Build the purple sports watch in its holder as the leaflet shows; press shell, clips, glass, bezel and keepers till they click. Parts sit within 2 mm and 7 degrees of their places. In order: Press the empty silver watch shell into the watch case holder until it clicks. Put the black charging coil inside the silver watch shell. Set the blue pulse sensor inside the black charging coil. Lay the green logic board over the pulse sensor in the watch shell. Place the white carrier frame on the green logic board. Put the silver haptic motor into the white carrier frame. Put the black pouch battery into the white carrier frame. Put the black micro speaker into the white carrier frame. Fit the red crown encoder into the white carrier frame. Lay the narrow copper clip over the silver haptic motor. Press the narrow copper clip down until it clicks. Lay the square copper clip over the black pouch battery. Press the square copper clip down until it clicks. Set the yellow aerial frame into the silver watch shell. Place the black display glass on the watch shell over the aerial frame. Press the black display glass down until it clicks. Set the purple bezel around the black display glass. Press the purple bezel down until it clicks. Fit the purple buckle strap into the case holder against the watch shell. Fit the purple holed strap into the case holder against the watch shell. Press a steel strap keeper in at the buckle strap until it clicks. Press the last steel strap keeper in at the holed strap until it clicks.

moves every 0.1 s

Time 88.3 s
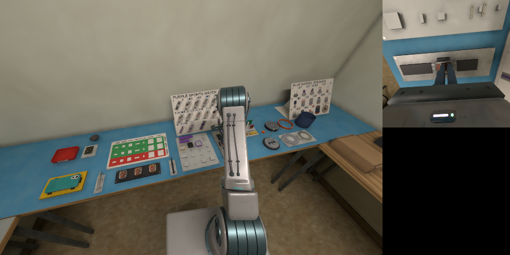C544 R558688405500600500476500597006e537565349

R500504500
R500505499
R500507499
R500509499
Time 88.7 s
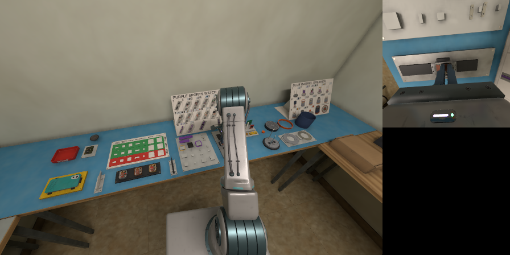C544 R558688406500600501476499597006e537565349

R500510499
R500510500
hold
R500506500
R500502499
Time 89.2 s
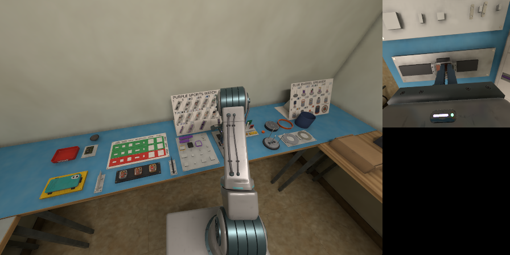C544 R558688406500600500476500597006e537565349

R500501499
hold
hold
R500496500
R497492499500500500540
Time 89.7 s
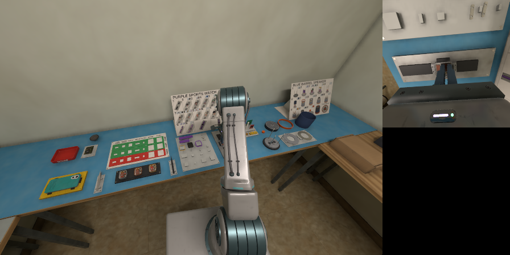C544 R558688405500600500476500597006e537565348

R484492497500500500540
R468497495500500500539
R454500493
R449501492
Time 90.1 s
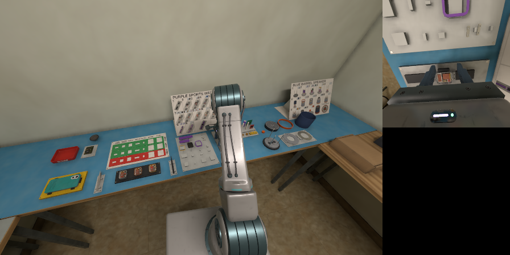C544 R547686403500600500476500597053e530562346

R448500492
R448501492
R448502492
R448502491
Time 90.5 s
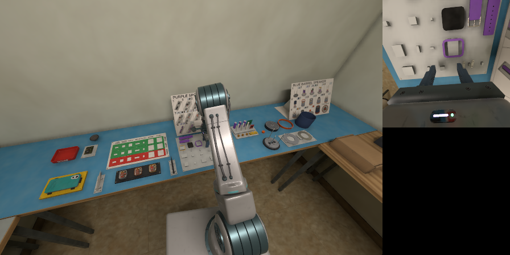C544 R526687400501600500476500597053e517560344

R448501491
R448501491
R448502492
R449502492
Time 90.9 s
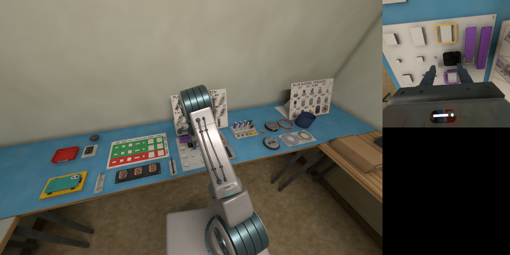C544 R505687397501600500476500597053e505561340

R452501492
R459501493
R475500496
R490500499
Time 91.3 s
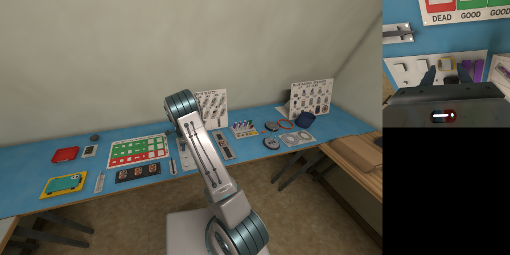C544 R488688394501600500476500597053e496562336

hold
hold
R501505499
R501509499
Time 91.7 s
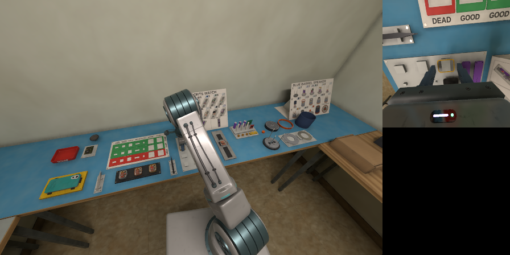C544 R488688394500600501476500597053e495563336

R501509500
R500505501
hold
hold
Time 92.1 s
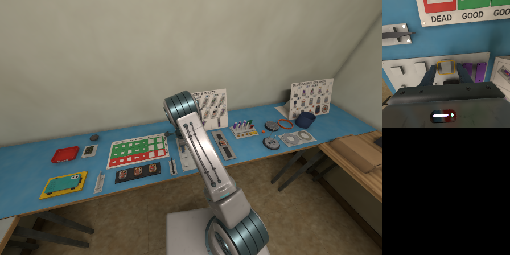C544 R488691394500600500476500597053e495564337

R500500500500500500491
hold
hold
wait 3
R500493500
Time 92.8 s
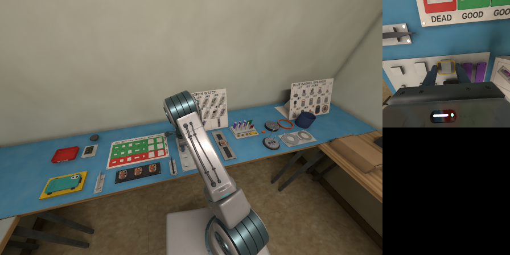C544 R488691394500600500476500597046e495564337

R500488500
R500489500
hold
hold
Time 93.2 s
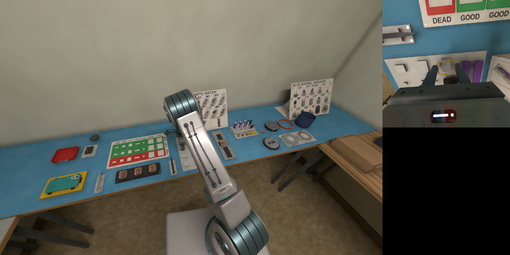C544 R488687394500600500476500597046e495562336

hold
R518499502
R536499505
R550499507
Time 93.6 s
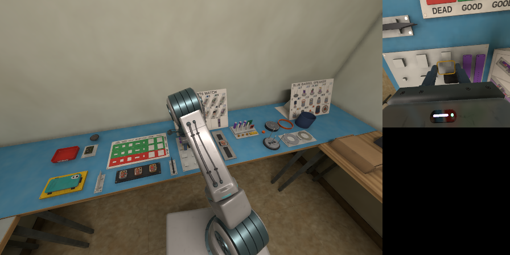C544 R493687395501600500476500597046e500561337

R553499508
R554499508
R555499508
R556499507
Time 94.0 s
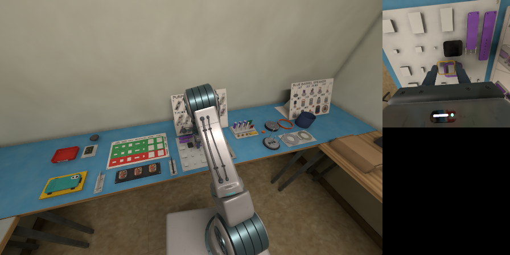C544 R516687398500600500476500597046e512560342

R556499507
R555499508
R555499508
R555499508
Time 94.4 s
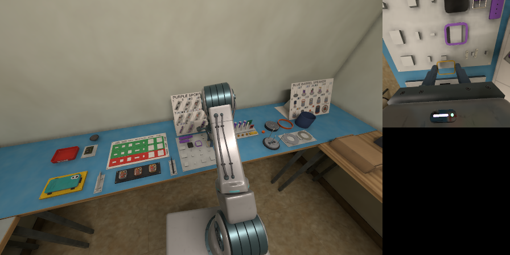C544 R539686401500600500476500597046e525561345

R554499507
R546500507
R536500505
R520502503
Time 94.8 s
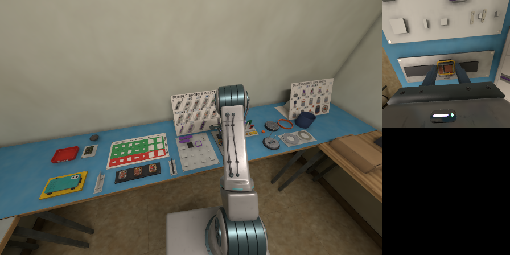C544 R558686404500600500476500597046e536563347

R507504501
R500504500
hold
hold
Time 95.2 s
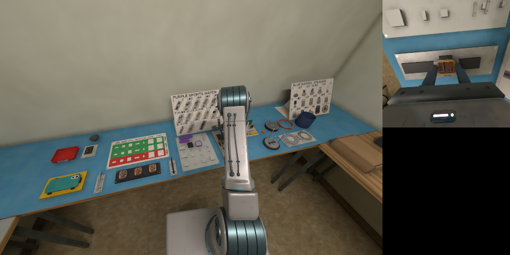C544 R560688404500600500476500597046e538564348

hold
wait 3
R499499502
hold
hold
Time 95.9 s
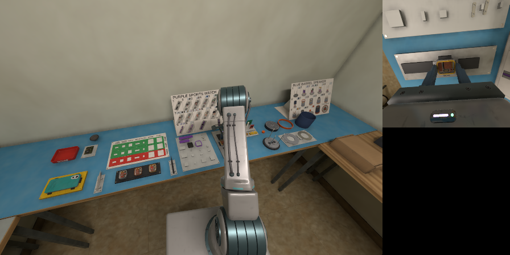C544 R560687404500600500476500597046e537564348

R501501499
hold
hold
R500500499
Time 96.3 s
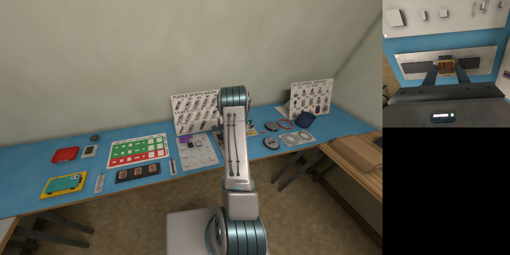C544 R560688404500600500476500597046e538564348

hold
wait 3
R499499501
R498498502
R499499501
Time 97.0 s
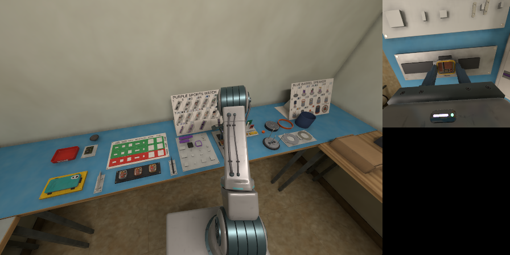C544 R559687404500600500476500597046e537564348

R501501499
hold
hold
hold
hold
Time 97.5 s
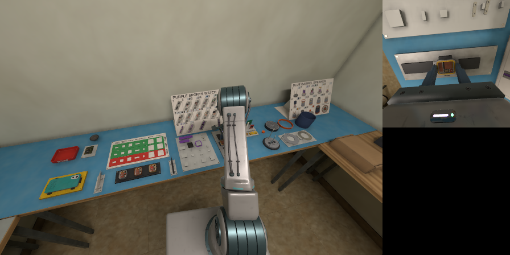C544 R560688404500600500476500597046e538564348

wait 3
R501499499
R501499498
R501499499
R499501501
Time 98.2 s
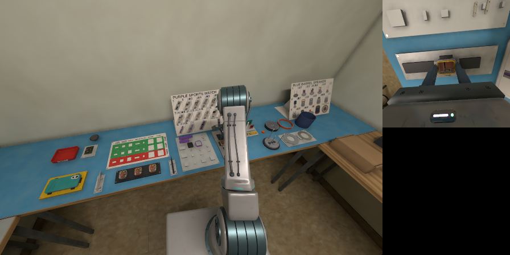C544 R560687404500600500476500597046e538564348

hold
hold
hold
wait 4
R500500500500500500504
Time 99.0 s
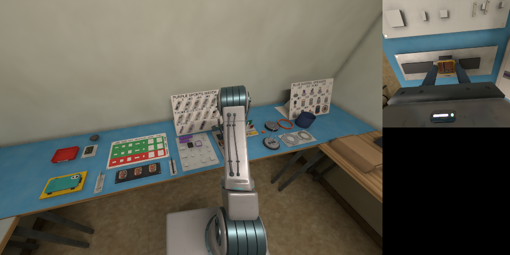C544 R560688404500600500476500597046e538564348

hold
hold
hold
R500496500
R500491500
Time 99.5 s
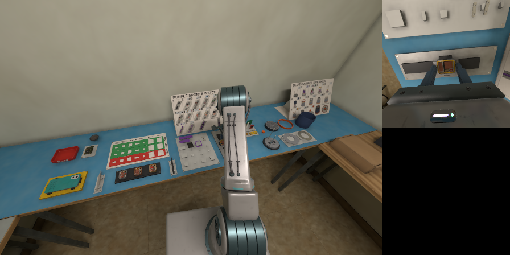C544 R560687404500600500476500597050e537564348

R500490500
hold
R500499500
hold
hold
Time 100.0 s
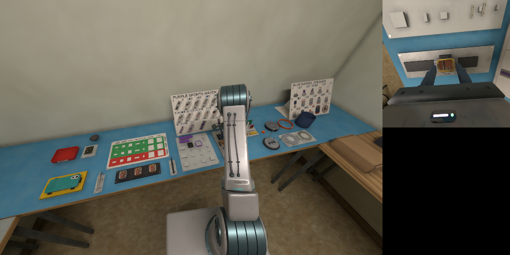C544 R560685404500600500476500597050e537562347

R495503498500500500460
R490506497500500500460
R490506498500500500473
hold
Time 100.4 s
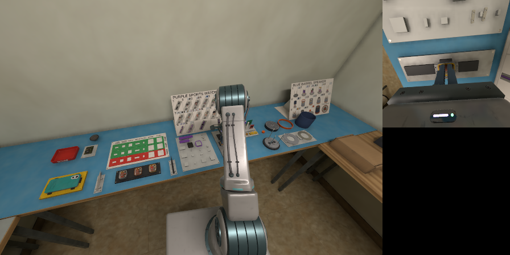C544 R557686403500600500476500597006e536563347

hold
R500502499
R500503499
R500503500
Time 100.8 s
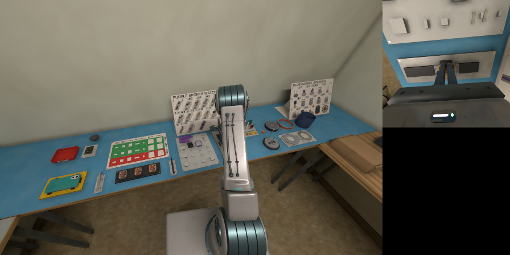C544 R557687403500600500476500597006e536563348

hold
R500501500
hold
R501501500
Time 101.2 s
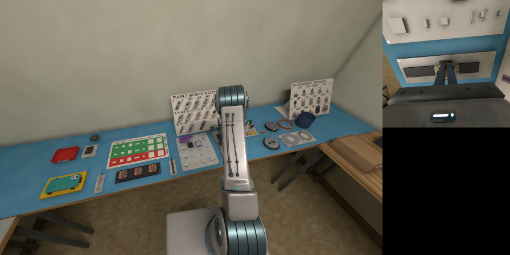C544 R557688403500600500476500597006e536563348

R502501500
R502500500500500500528
R502494501
R501489500
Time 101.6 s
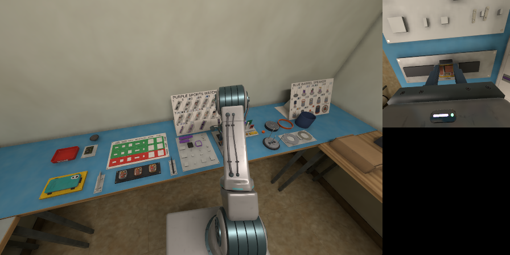C544 R557688403500600500476500597034e536563348

R500490500
hold
hold
hold
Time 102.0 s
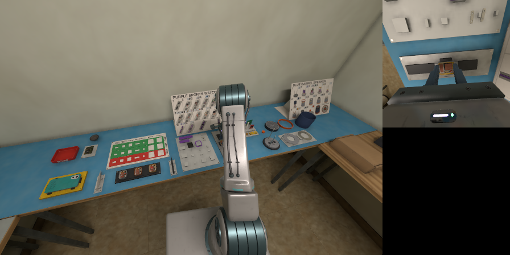C544 R557685403500600500476500597034e536562347

R492500499500492500511
R484501499500484500500
R477501499500480500500
R475501499500480500500
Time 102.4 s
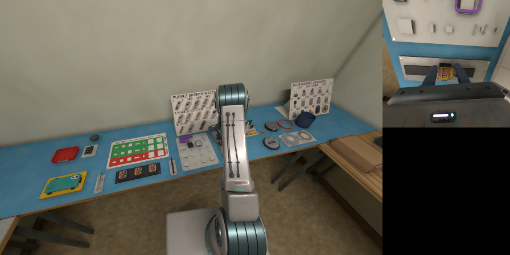C544 R552685403500600500459500591045e535561346

R475501498500480500500
R475502498500480500500
R475502498500480500500
R474501498500480500500
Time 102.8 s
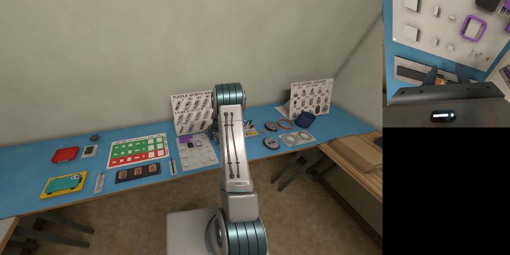C544 R541686402500600500435500576045e531560345

R474501499500481500500
R474501499500481500500
R475501499500480500500
R475501498500480500500
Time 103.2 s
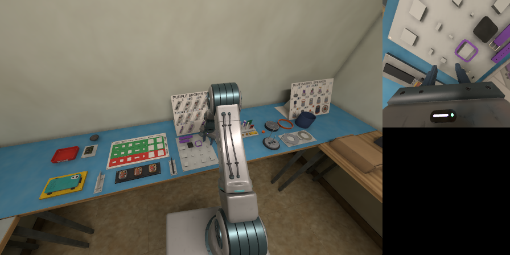C544 R531686402500600500416500555045e528560345

R475501498500480500500
R475501498500480500500
R475501498500480500500
R474501498499480500500
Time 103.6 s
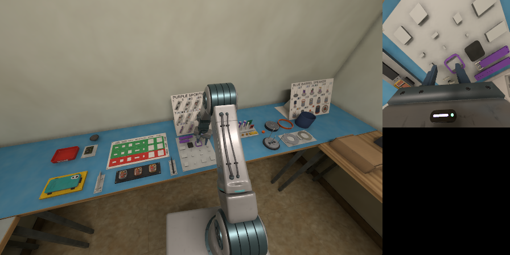C544 R522686401500600500405500532045e525560345

R475501499499480500500e496503501
R474501499500481500500e496503501
R475501498500481500500
R475501498500480500500
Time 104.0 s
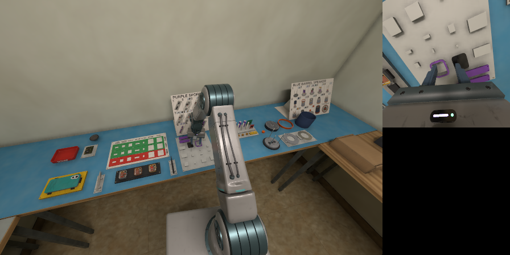C544 R510687401500600500400500501045e523561345

R477502498500480500500
R480501499500481500500
R488500499500488500500
hold
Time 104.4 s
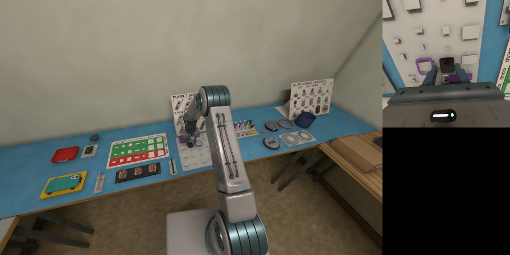C544 R502687400501600500403500476045e521562345

hold
R500500500
R500501500
R499504500
R499508500500500501500
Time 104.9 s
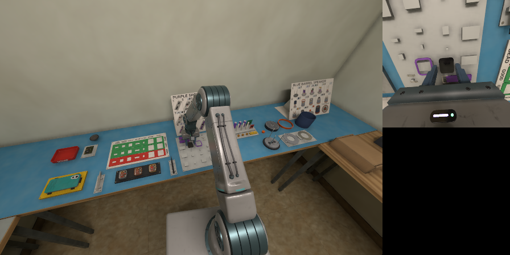C544 R502688400500600500403500476045e520562346

R499508500
R500506500
hold
hold
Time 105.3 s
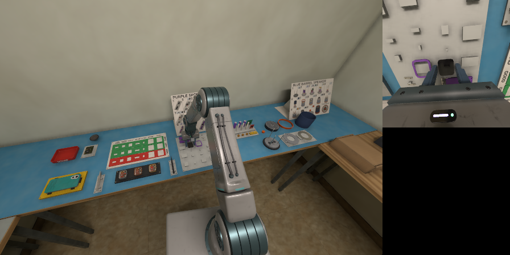C544 R502690400500600499403499476045e521564347

R500500500500500500491
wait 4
R501500500500500500497
hold
hold
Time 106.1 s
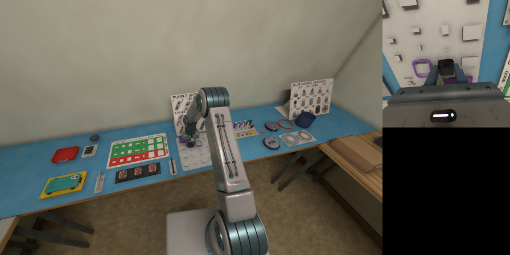C544 R502690400500600499403500476038e521564347

hold
R500493500
R500487500
R500489500
R500496499
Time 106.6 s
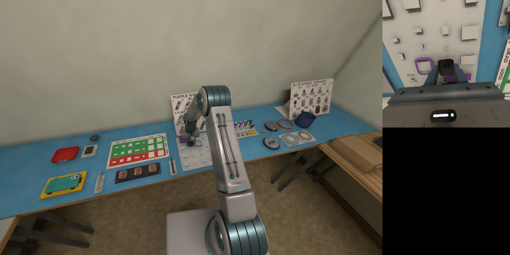C544 R502687400500600500403500476038e521562346

hold
hold
R517499501
R534499503
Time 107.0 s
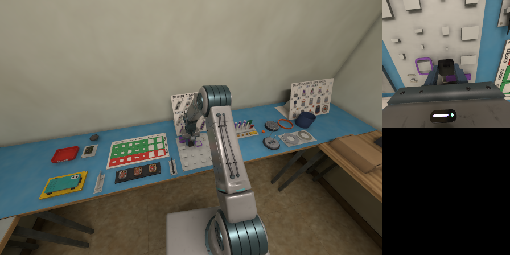C544 R504687400500600499403500476038e522561345

R548499504
R551499504
R552499504
R553499504
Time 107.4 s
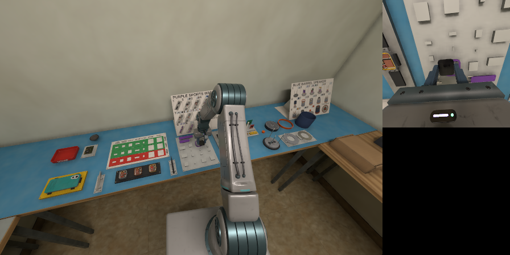C544 R524686402499600499403499476038e534560346

R553499504
R552500504
R552500503
R551500503
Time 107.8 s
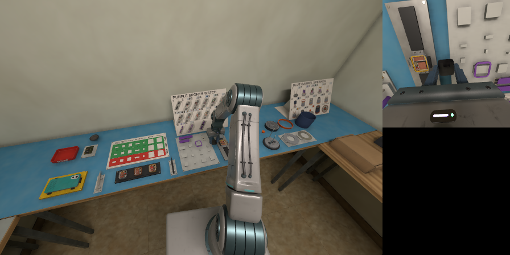C544 R542686403499600499403499476038e547561345

R544499503
R534500503
R519503502
R507504501
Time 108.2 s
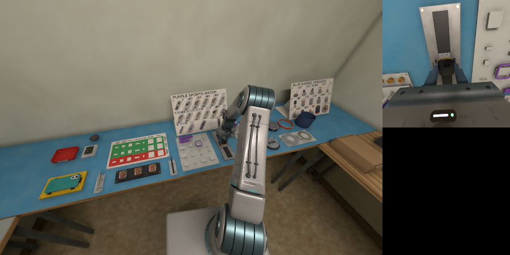C544 R559686404499600499403499476038e555563345

R500504500
hold
hold
hold
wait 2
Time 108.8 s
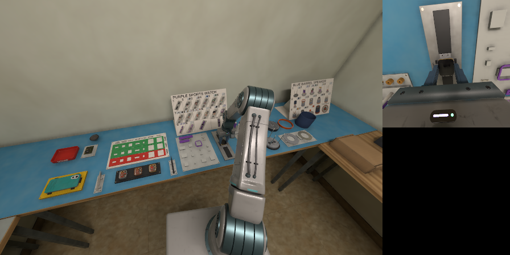C544 R560688404499600499403499476038e555563345

hold
R500499498
R500498498
R500499499
R500501501
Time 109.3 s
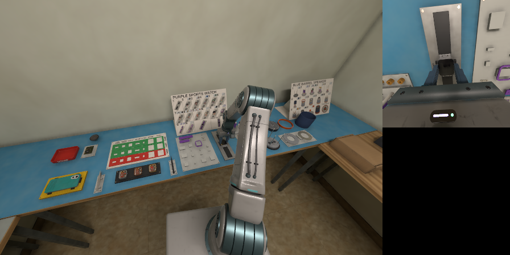C544 R560687404499600499403499476038e555563345

hold
hold
hold
hold
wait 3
